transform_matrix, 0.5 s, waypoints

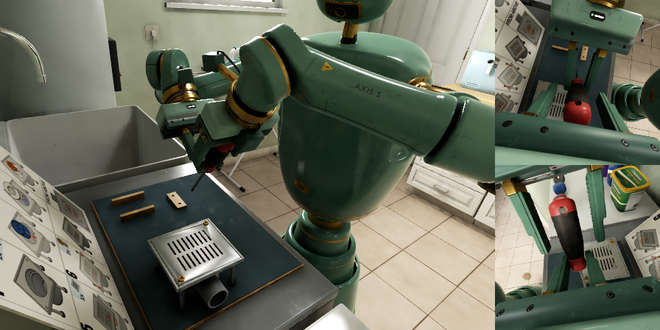R 498 62 221, 0 78 -62, 100 1 1, 26. L 497 86 252, 2 -57 -82, -100 -1 -2, 66. Base. Camera 754 494 499, -55 -68 -48, -81 59 8
right matrix: -0.014 1.000 0.004 0.498 0.621 0.005 0.784 0.062 0.783 0.013 -0.621 0.221; gripper: 0.026
left matrix: -0.005 -1.000 0.017 0.497 -0.823 -0.006 -0.568 0.086 0.568 -0.016 -0.823 0.252; gripper: 0.066
base: 0.000 0.000 0.000

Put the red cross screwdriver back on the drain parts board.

right matrix: -0.013 1.000 0.003 0.467 0.782 0.008 0.623 0.047 0.623 0.011 -0.782 0.201; gripper: 0.000
left matrix: -0.006 -1.000 0.020 0.496 -0.824 -0.006 -0.567 0.125 0.567 -0.020 -0.823 0.309; gripper: 0.110
base: 0.000 0.000 -0.001
